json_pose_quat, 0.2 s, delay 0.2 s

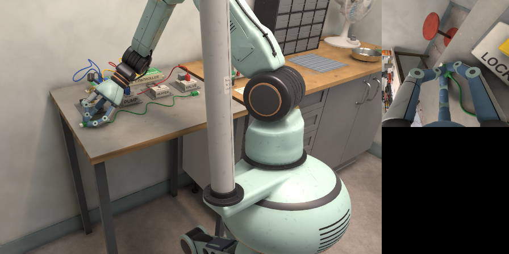R 390 348 822, -6 75 -66, 4 -65 -75, 7, tips 0 -7 142, 13 2 146, -15 3 146. Base. Camera -489 557 1317, 70 -49 -52, -56 -83 3
{"arm": {"position": [0.390, 0.348, 0.822], "rotation": [0.414, -0.909, -0.032, 0.018], "gripper": 0.007, "thumb": [0.000, -0.007, 0.142], "index": [0.013, 0.002, 0.146], "middle": [-0.015, 0.003, 0.146]}, "base": [0.000, 0.000, 0.000]}

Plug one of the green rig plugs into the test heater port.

{"arm": {"position": [0.376, 0.330, 0.882], "rotation": [0.344, -0.938, -0.031, 0.017], "gripper": 0.000, "thumb": [0.000, -0.002, 0.140], "index": [-0.010, -0.003, 0.133], "middle": [0.008, -0.002, 0.134]}}
